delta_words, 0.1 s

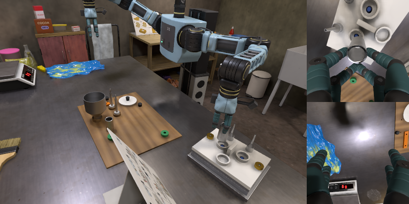R -352 244 1157, 0 100 0, 34 0 -94, 112, tips 19 -66 131, 19 66 131, -19 66 131, -19 -66 131. L 257 419 523, 3 100 2, -38 3 -92, 27, tips 19 20 130, 19 -23 131, -19 -6 131, -19 3 131. Base. Camera 578, 2 53 85, 100 -4 0

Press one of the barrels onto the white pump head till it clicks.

R right 0 L right 14 down 8 near 1 ccw 4 tipright 1 close 15t500472487i498547468m500541462r500459461
